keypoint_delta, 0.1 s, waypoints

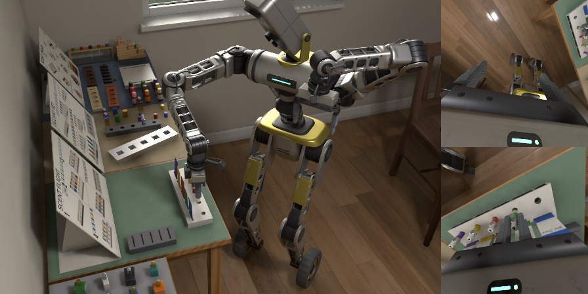R -75 1143 1266, 0 100 0, 11 0 -99, 16. L 293 824 1227, 0 100 0, -85 0 53, 110. Base. Camera 2015, 0 60 80, 100 0 0

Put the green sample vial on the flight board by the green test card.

R500508500502500485498500515 L499501500 B500500499
